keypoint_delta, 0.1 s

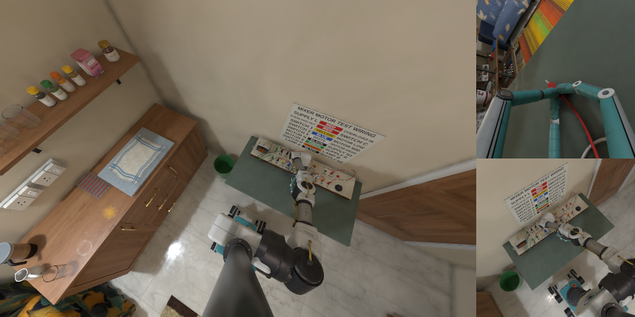R 426 1182 237, -13 58 -80, 9 81 57, 0, tips 0 -1 197, 8 3 199, -8 3 199. Base. Camera 1958, 0 91 42, 100 0 0

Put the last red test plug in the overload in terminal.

R500495501499475482505528520t500519492i469485484m531484484 B500500500
